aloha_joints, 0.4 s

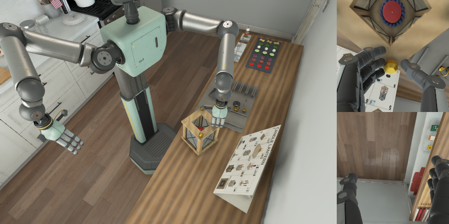R joints 41 138 -50 121 -72 30 67, 201 -594 423, 1 0 -100, 91 41 1, 126, tips 0 -75 145, 23 74 147, 0 74 147, -23 74 147. L joints 97 15 -111 82 -71 9 100, 572 70 221, 0 0 -100, -53 85 0, 26, tips 0 23 145, 23 -21 146, 0 -21 147, -23 -21 146. Torso joints 930. Base. Camera 864 -557 1188, -45 40 -80, 72 69 -6
[1.689, 0.257, -1.940, 1.426, -1.247, 0.161, 1.737, 0.21, 0.000, 0.023, 0.145, 0.023, -0.021, 0.146, 0.000, -0.021, 0.147, -0.023, -0.021, 0.146, 0.712, 2.411, -0.869, 2.116, -1.254, 0.522, 1.167, 1.00, 0.000, -0.075, 0.145, 0.023, 0.074, 0.147, 0.000, 0.074, 0.147, -0.023, 0.074, 0.147, 0.930, 0.000, 0.000, 0.000]

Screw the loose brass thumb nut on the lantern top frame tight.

[1.664, 0.241, -1.901, 1.378, -1.282, 0.147, 2.677, 0.16, 0.000, 0.017, 0.145, 0.023, -0.014, 0.146, 0.000, -0.021, 0.147, -0.023, -0.015, 0.146, 0.712, 2.412, -0.865, 2.117, -1.256, 0.524, 1.168, 1.00, 0.000, -0.075, 0.145, 0.023, 0.074, 0.147, 0.000, 0.074, 0.147, -0.023, 0.074, 0.147, 0.930, 0.000, 0.000, 0.000]
